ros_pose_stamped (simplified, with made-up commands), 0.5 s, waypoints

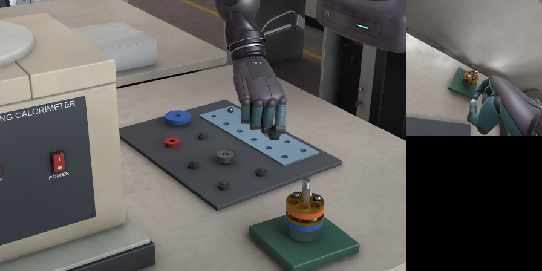R 485 244 139, 0 0 -100, 18 98 0, 3, tips 18 33 106, 18 57 108, 6 45 62, -10 42 56, -22 42 51. Base. Camera 1063 1105 631, -42 -80 -43, -88 47 -1
pose: {position: {x: 0.4849, y: 0.2439, z: 0.1388}, orientation: {x: -0.090, y: -0.996, z: 0.002, w: 0.001}}
gripper: {position: 0.0028}
thumb: {thumb_x: 0.0178, thumb_y: 0.0335, thumb_z: 0.1065}
index: {index_x: 0.0185, index_y: 0.0573, index_z: 0.1082}
middle: {middle_x: 0.0063, middle_y: 0.0452, middle_z: 0.0625}
ring: {ring_x: -0.0099, ring_y: 0.0424, ring_z: 0.0558}
little: {little_x: -0.0219, little_y: 0.0423, little_z: 0.0509}
base: {forward: 0.0000, left: 0.0000, turn_left: 0.000}

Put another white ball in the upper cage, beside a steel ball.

pose: {position: {x: 0.5204, y: 0.3624, z: 0.1247}, orientation: {x: 0.033, y: -0.999, z: 0.002, w: 0.001}}
gripper: {position: 0.0006}
thumb: {thumb_x: 0.0183, thumb_y: 0.0384, thumb_z: 0.1033}
index: {index_x: 0.0198, index_y: 0.0504, index_z: 0.1046}
middle: {middle_x: 0.0063, middle_y: 0.0452, middle_z: 0.0624}
ring: {ring_x: -0.0101, ring_y: 0.0426, ring_z: 0.0557}
little: {little_x: -0.0215, little_y: 0.0423, little_z: 0.0507}
base: {forward: -0.0001, left: -0.0002, turn_left: 0.000}
